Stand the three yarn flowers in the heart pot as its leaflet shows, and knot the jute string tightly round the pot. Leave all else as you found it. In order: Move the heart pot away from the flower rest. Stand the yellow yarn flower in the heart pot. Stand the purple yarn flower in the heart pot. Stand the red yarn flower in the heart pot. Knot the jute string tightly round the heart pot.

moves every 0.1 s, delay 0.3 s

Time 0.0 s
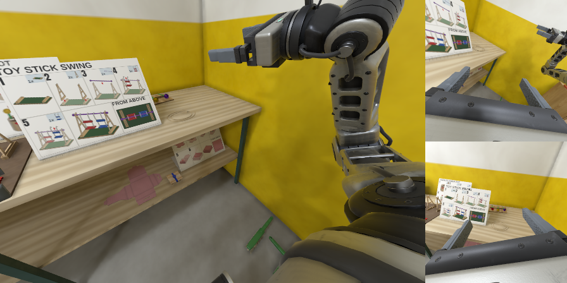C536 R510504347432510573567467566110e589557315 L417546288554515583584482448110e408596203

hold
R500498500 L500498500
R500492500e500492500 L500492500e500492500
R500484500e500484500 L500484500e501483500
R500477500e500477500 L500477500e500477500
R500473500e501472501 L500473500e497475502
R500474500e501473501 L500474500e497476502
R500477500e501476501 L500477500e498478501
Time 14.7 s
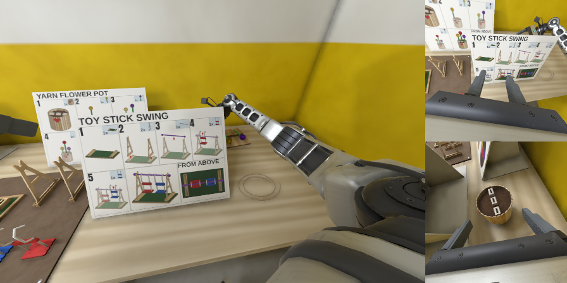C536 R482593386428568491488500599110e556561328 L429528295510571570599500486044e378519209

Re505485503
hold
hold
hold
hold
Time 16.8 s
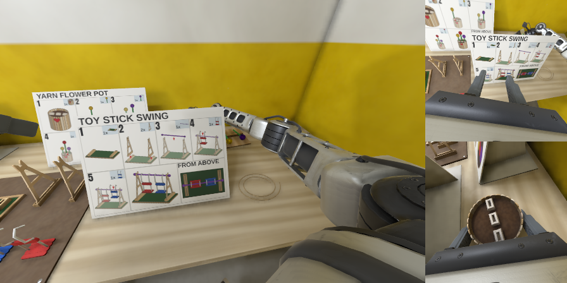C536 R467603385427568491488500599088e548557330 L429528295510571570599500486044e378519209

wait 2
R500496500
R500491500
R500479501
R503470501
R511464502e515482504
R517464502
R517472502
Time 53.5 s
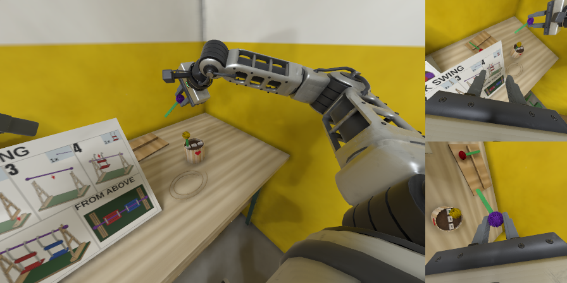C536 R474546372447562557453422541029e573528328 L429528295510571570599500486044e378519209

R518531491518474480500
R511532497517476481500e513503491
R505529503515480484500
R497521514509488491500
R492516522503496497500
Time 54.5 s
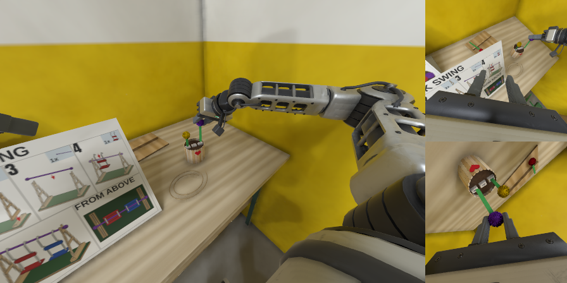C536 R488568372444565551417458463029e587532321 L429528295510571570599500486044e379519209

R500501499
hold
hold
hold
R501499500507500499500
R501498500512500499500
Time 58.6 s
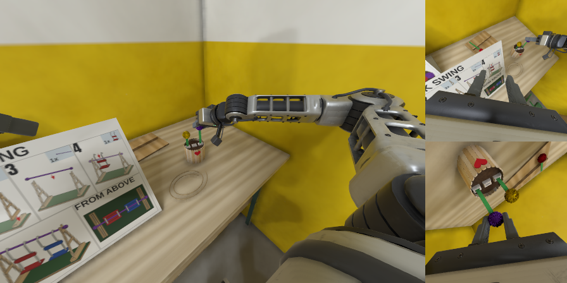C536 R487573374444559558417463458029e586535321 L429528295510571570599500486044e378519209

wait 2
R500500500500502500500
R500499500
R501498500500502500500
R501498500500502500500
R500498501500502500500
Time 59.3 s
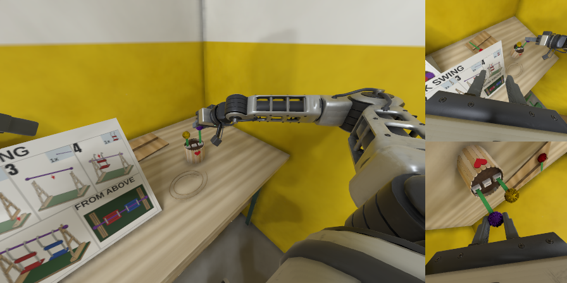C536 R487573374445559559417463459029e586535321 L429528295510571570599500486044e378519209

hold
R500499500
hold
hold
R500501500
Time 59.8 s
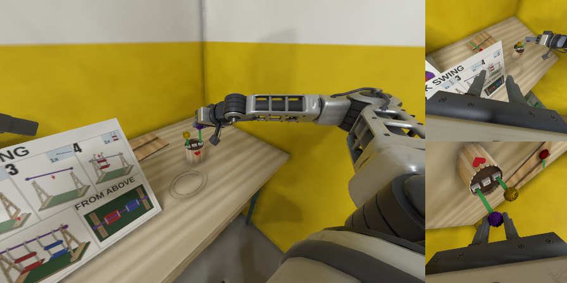C536 R487572374447560560415463462029e586535322 L429528295510571570599500486044e378519209

R501502500
R501504500
R500506500
R500507500
R500509500
R500511500
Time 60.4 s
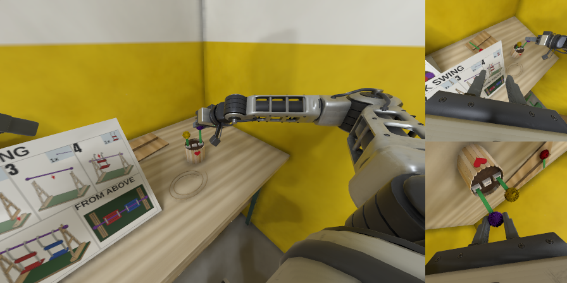C536 R487573374447559560415463461029e586536322 L429528295510571570599500486044e378519210

R500500500
hold
R500500501
hold
hold
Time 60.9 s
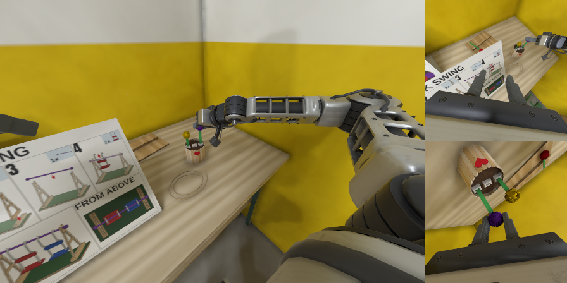C536 R487573374447560560415463461029e586536321 L429528295510571570599500486044e378519209

hold
R500501500501502500500
R500501501501504500500
R500502501500504500500
R500502501500503501500
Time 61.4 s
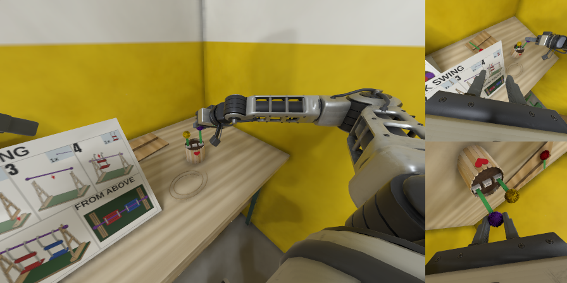C536 R487573374447560560415463462029e586536322 L429528295510571570599500486044e378519209

R500502500500504501500
R500503500500506500500
R500503500499506500500
R500503501499504500500
hold
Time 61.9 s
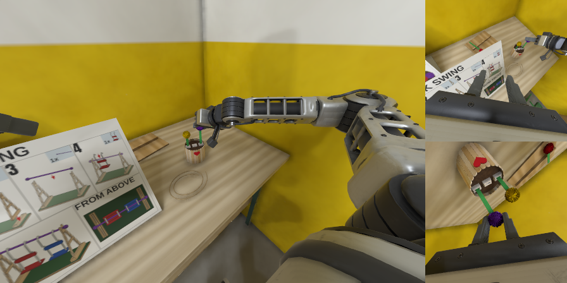C536 R487573374450559564413463467029e585536322 L429528295510571570599500486044e378519210

R500503500
hold
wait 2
R500503500499499500500
R500503500500498500500
R500503500500496500500
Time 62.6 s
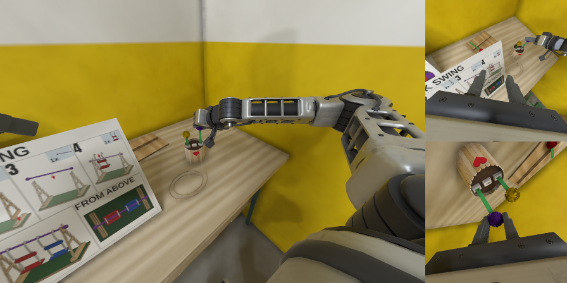C536 R487573374454559566411463472029e583536323 L429528295510571570599500486044e378519210

R499503500500495500500
R499504500499494500500
R499504500499493499500
R499504500499492499500
R500501500500493500500
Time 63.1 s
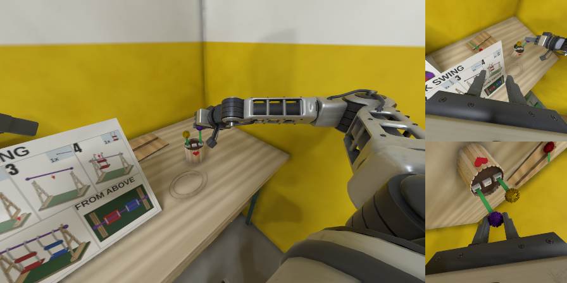C536 R487573374451559564413463467029e585536322 L429528295510571570599500486044e378519210

R500499500500495500500
R500500500500497500500
R500500500
hold
hold
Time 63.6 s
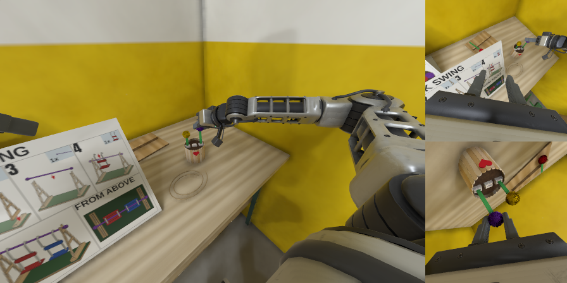C536 R487574374444560557418463457029e587536321 L429527295510571570599500486044e378519209

hold
R500503500
R500505500
R500506500
R500506500
R500506500
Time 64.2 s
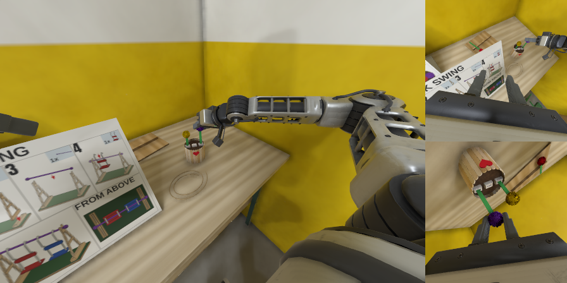C536 R487574374443560556418463456029e587536321 L429528295510571570599500486044e378519209

R500506500
R500507500
R500507500
hold
hold
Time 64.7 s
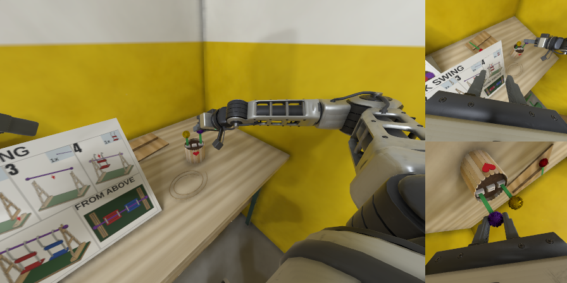C536 R487577374443559557418463456029e587537321 L429528295510571570599500486044e378519210

hold
hold
R500504500
R500504500499500500511
R500504501
R500501501
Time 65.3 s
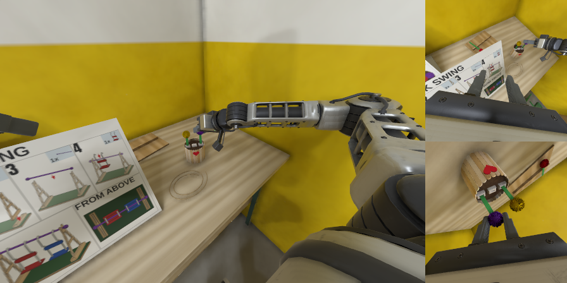C536 R487578374443559557418463456029e587538321 L429528295510571570599500486044e378519210

hold
hold
R502497498
R504492496
R508484492
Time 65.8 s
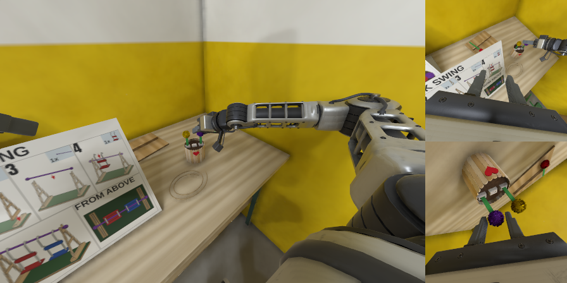C536 R487579374443560556418463456040e587538321 L429528295510571570599500486044e378519209

R512477489
R515469486
R514464485499501500500
R507470488493506503500
R497481492486513506500
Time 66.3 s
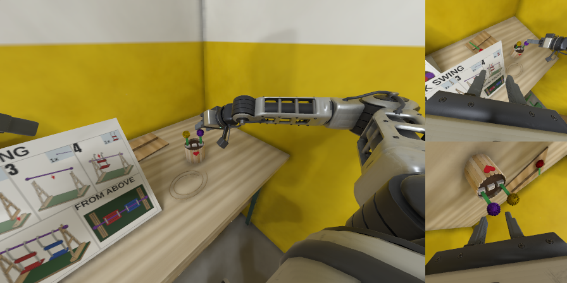C536 R491572370443560556418463456040e591536318 L429528295510571570599500486044e378519209

R485492496479519509500e478492516
R476499498475522511500e469490521
R466502499474523511500
R458503498475522510500
R450503498477521510500
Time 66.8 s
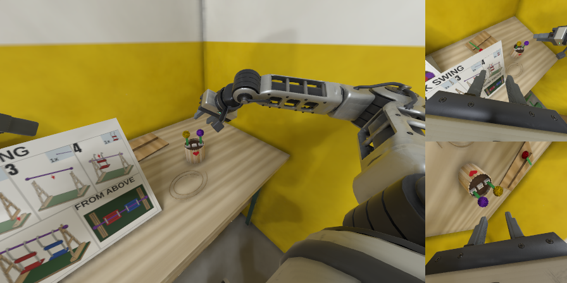C536 R490561365448567553417447484040e590532318 L429528295510571570599500486044e378519209

R445502498478520510503
R440501498478520510500
R438500498478520510500
R437501498478520510500
R438502498478520510500
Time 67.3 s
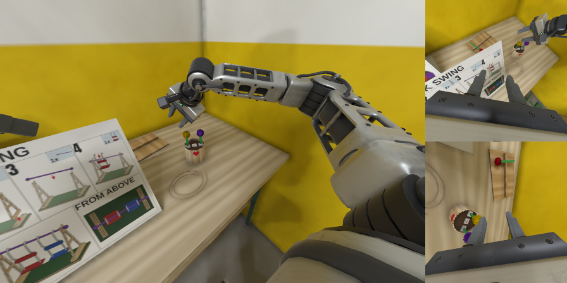C536 R468562365452577542431438536043e565529331 L429528295510571570599500486044e378519209

R442506498478520510500
R448512499479520510500
R455523499478521510500
R460534499477521511500
R469546500477522511500
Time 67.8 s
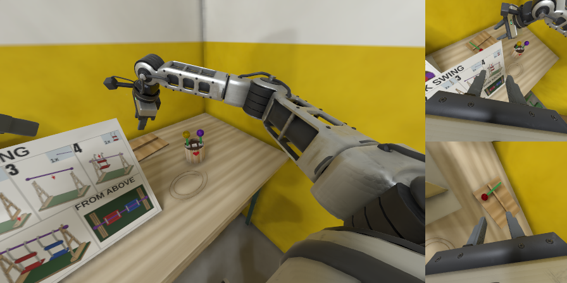C536 R432564364450583525468456584043e531531332 L429528295510571570599500486044e379519209

R478552500478521511500
R486548500483517508500
R492539501489511505500
R496524501495505503500
R499512502
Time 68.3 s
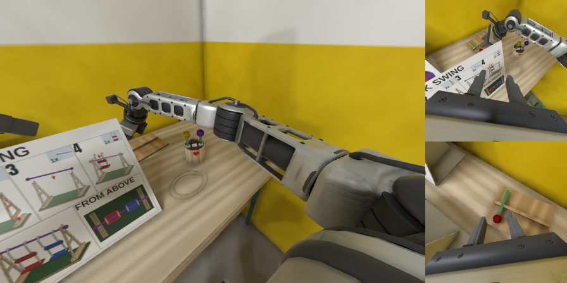C536 R415586363441580511509493599043e513543326 L429528295510571570599500486044e378519209

R500504501
hold
hold
hold
R500504500
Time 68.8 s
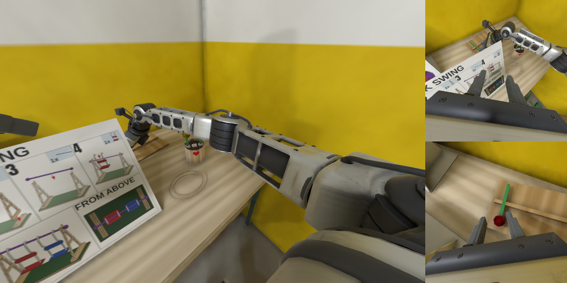C536 R413595363439579509516500599043e510549323 L429528295510571570599500486044e378519209

R499509501
R498517501500501500500
R498522501
R499523500
R499518500
R500512501
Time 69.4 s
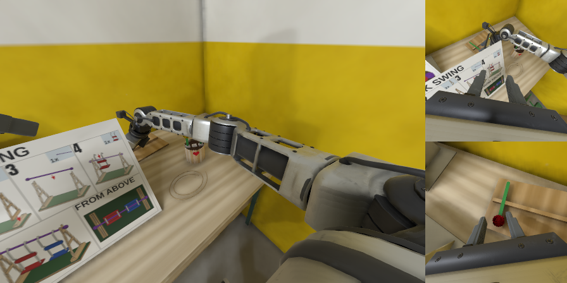C536 R413598363439579510516500599043e509551322 L429528295510571570599500486044e378519209

R500506501500500500460
R500503500500500500460
R500501499500500500460
R500500500
hold
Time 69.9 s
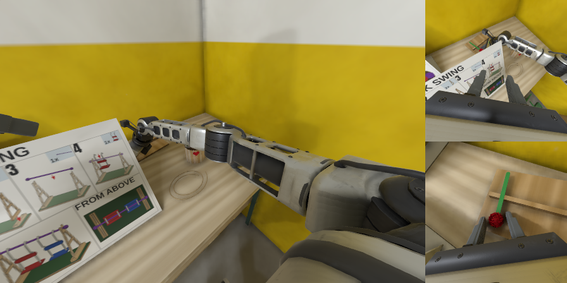C536 R413607364439579510516500599043e506554320 L429528295510571570599500486044e378519209

hold
R500499500
R500496500
R500490500
R501481500
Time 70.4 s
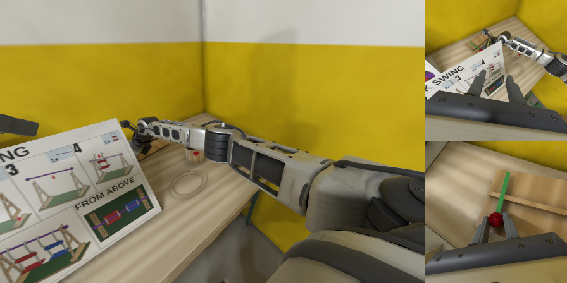C536 R413607363439579510516500599030e506554320 L429528295510571570599500486044e378519209

R502471500501499499500
R506457500505492493500
R510446498510484487500
R512441498512481483500
R515442498512481482500
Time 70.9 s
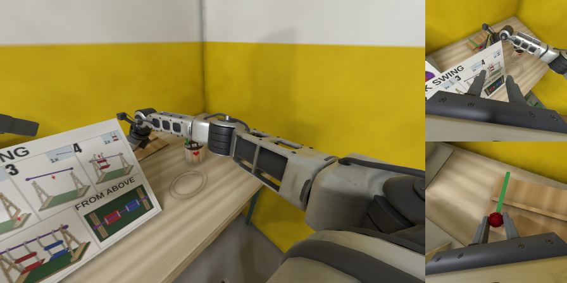C536 R413597363441580510515499599030e509551322 L429528295510571570599500486044e378519209

R521448498512480482500
R527456498512480482500
R533468498513479481500
R538477498514477480500
R543486498514476479500
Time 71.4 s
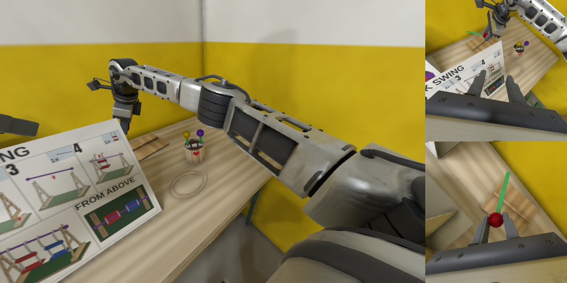C536 R422568363464592512476478595030e504530321 L429528295510571570599500486044e378519209

R547492498514476479500
R551497498514476478500
R553499498514476478500
R552500498515476479500
R549500498515476479500
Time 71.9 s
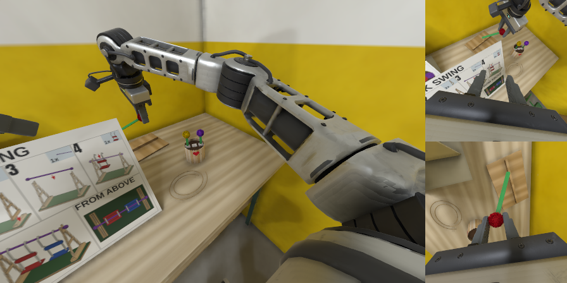C536 R441558361489596525435473572030e515520326 L429528295510571570599500486044e378519209

R544500499515477478500
R539499500514477478500
R536499500514476478500
R532499500515476479500
R524500501515476479500
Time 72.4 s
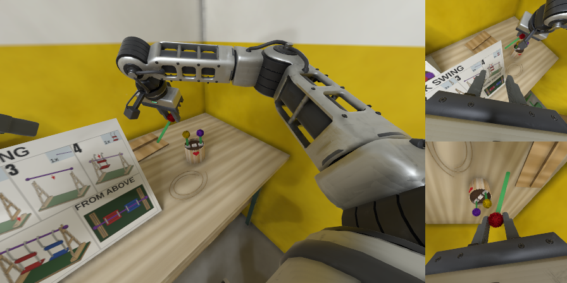C536 R469557360510584553404495526030e535516330 L429528295510571570599500486044e378519209

R515500503514477479500
R509502507512480482500
R505503511510485486500
R499506519506491492500
R495508525
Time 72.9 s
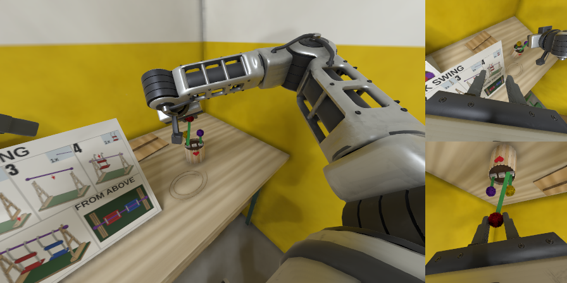C536 R482557361510562578406532486030e547512330 L429528295510571570599500486044e378519209

R495511521
R497511512
R498509504
R499506501
R500504500
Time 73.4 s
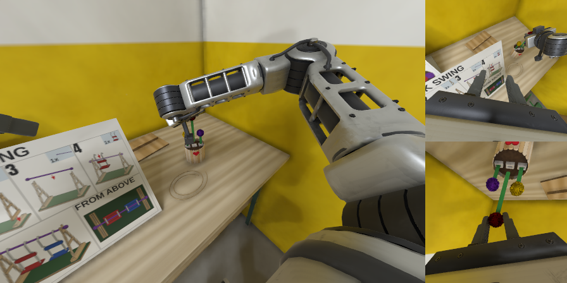C536 R482561370507556583412543479030e548514331 L429528295510571570599500486044e378519209

hold
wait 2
R500500499
R502501497
R502503497
R501503500
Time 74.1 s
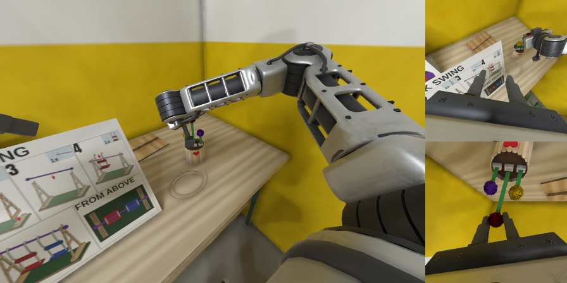C536 R482563371507556583412542479030e548516331 L429528295510571570599500486044e378519209

R500503502
R499503503
R499503503
R499503503
R500503502
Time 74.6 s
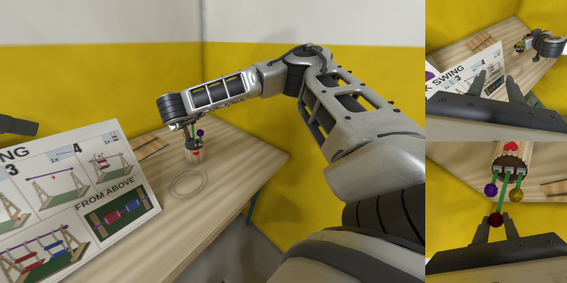C536 R482565371507556583412542479030e548516331 L429528295510571570599500486044e378519209

R501504500
R501504498
R501505498e500499500
R500506499e499500500
R500506499e499501500
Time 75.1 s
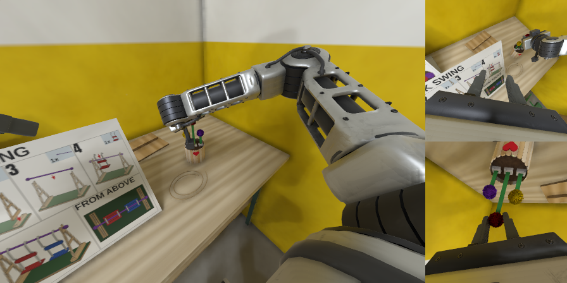C536 R482566372507556583412542479030e548517331 L429528295510571570599500486044e378519209

R500506499e498501500
R500506500
R500506500
R500506500
R500506500
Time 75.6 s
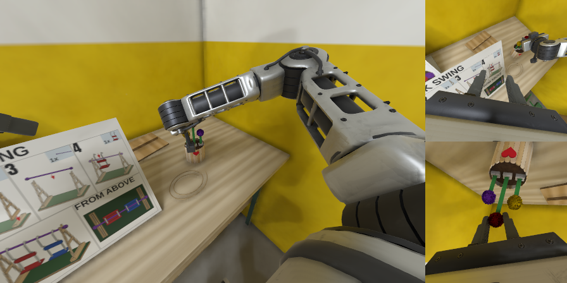C536 R482569371507555583412542479030e547517331 L429527295510571570599500486044e378519209

R500504500
hold
hold
R500501500499500500510
hold
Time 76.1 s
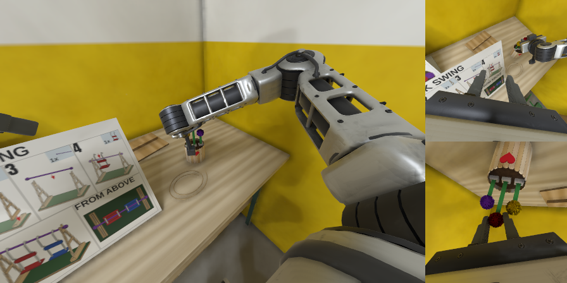C536 R482571371507555583412542479030e547518332 L429527295510571570599500486044e378519209

hold
hold
R499502498
R499499496
R499494491
